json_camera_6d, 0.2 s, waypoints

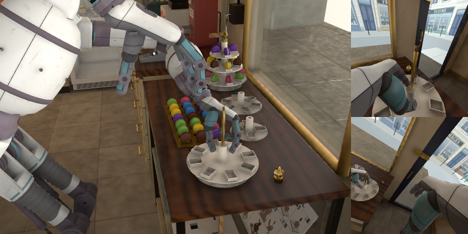R -32 -61 668, 3 88 48, 100 -4 1, 119, tips 21 -14 152, 30 130 154, 6 130 155. L 151 96 1112, -5 99 -11, -99 -3 13, 23, tips 22 -28 153, 22 -88 155, 9 -54 91. Base. Camera 1563, -4 -88 -47
{"right": {"position": [-0.032, -0.061, 0.668], "rotation": [-0.031, -0.474, 0.880, 0.999, -0.040, 0.014], "gripper": 0.119, "thumb": [0.021, -0.014, 0.152], "index": [0.030, 0.130, 0.154], "middle": [0.006, 0.130, 0.155]}, "left": {"position": [0.151, 0.096, 1.112], "rotation": [-0.124, -0.112, -0.986, -0.991, -0.034, 0.129], "gripper": 0.023, "thumb": [0.022, -0.028, 0.153], "index": [0.022, -0.088, 0.155], "middle": [0.009, -0.054, 0.091]}, "base": [0.000, 0.000, 0.000]}

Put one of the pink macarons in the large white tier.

{"right": {"position": [-0.033, -0.062, 0.668], "rotation": [-0.031, -0.474, 0.880, 0.999, -0.040, 0.014], "gripper": 0.119, "thumb": [0.021, -0.014, 0.152], "index": [0.030, 0.130, 0.154], "middle": [0.006, 0.130, 0.155]}, "left": {"position": [0.153, 0.065, 1.119], "rotation": [-0.153, -0.094, -0.984, -0.986, -0.051, 0.158], "gripper": 0.023, "thumb": [0.022, -0.028, 0.153], "index": [0.022, -0.089, 0.155], "middle": [0.009, -0.054, 0.093]}, "base": [0.000, 0.000, 0.000]}
